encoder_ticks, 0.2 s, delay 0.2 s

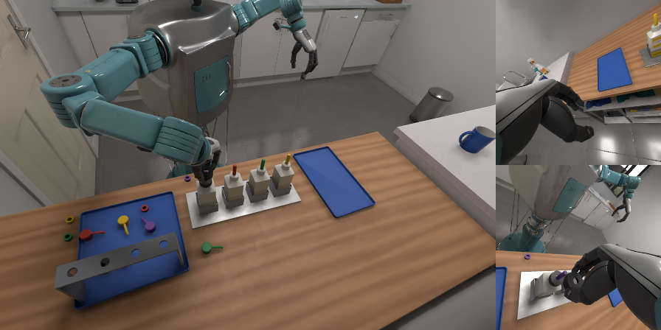R joints 110 69 -97 81 130 -94 -86, 439 -385 228, 0 -1 -100, -19 98 -1, 30, tips 15 23 125, 24 68 126, 7 69 125. L joints 143 66 -114 140 80 -77 73, 402 238 278, 0 0 -100, -100 1 0, 46, tips 15 -16 124, 23 -77 125, 6 -77 126. Torso joints 308. Base. Camera 719 -676 710, -32 59 -75, 82 57 10
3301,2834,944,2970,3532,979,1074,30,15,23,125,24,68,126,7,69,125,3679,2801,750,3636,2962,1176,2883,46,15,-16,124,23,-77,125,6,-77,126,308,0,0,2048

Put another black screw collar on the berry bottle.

3258,2649,978,2888,3542,910,964,16,16,36,121,23,62,124,7,62,123,3680,2800,751,3637,2963,1176,2885,45,15,-16,124,23,-77,125,6,-77,126,308,0,0,2048
